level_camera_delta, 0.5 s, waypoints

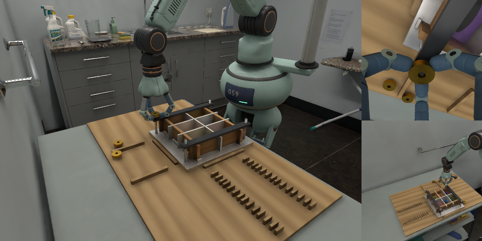R -88 359 708, 0 100 0, 49 0 -87, 24, tips 0 -20 132, 17 9 132, -17 10 132. Base. Camera 446, 0 46 89, 100 1 0

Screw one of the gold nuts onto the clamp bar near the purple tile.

R501500500500622500485t500504498i492495495m508496495 B500500500
